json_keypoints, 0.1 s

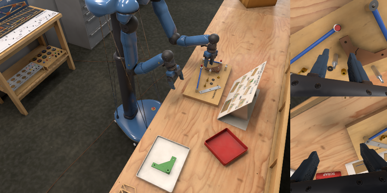R 412 -215 168, 35 0 -93, 28 95 10, 94. L 557 127 109, 1 -4 -100, 64 77 -3, 44. Base. Camera 689 -1324 1286, -29 61 -74, 92 39 -3
{"right": {"points": [369.1, -214.8, 280.6, 395.6, -269.5, 162.5, 427.7, -160.7, 174.4]}, "left": {"points": [556.0, 132.2, 229.3, 576.9, 151.9, 108.5, 536.4, 102.7, 110.3]}, "base": [0.0, 0.0, 0.000]}

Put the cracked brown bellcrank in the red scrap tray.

{"right": {"points": [369.0, -214.8, 280.8, 395.5, -269.5, 162.7, 427.6, -160.7, 174.6]}, "left": {"points": [585.6, 137.6, 238.3, 594.9, 164.8, 117.5, 577.6, 103.5, 119.1]}}
